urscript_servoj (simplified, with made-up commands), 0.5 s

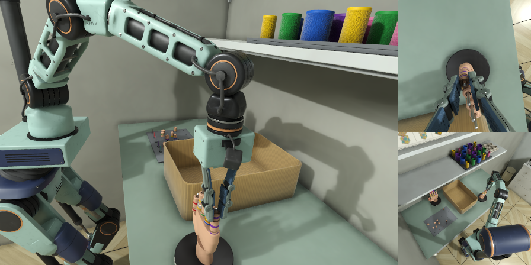R joints 51 49 16 62 -13 71 -135, 496 -427 198, 0 0 -100, -99 -17 0, 18. Torso joints 351. Base. Camera 377 -792 531, 18 90 -39, 98 -17 6
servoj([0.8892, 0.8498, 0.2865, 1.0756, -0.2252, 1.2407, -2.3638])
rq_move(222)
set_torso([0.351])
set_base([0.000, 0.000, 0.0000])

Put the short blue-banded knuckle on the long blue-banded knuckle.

servoj([0.8896, 0.8484, 0.2865, 1.0774, -0.2250, 1.2403, -2.3639])
rq_move(196)
